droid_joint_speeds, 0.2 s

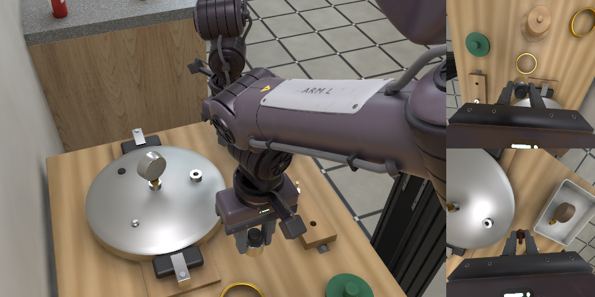R joints 86 16 -130 100 -50 -11 -148, 374 -74 123, 1 0 -100, -66 -75 0, 17. L joints 90 55 -125 117 -58 -15 -105, 357 235 182, 0 0 -100, 96 29 0, 33. Torso joints 945. Base. Camera 437 628 779, -6 -71 -70, -100 8 0

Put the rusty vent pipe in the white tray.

[-0.08, 0.48, -0.18, 0.63, 0.12, -0.50, 0.15, 1.00, 0.01, 0.00, 0.00, 0.00, 0.00, 0.00, 0.00, 1.00, -0.002, 0.000, 0.000, 0.00]
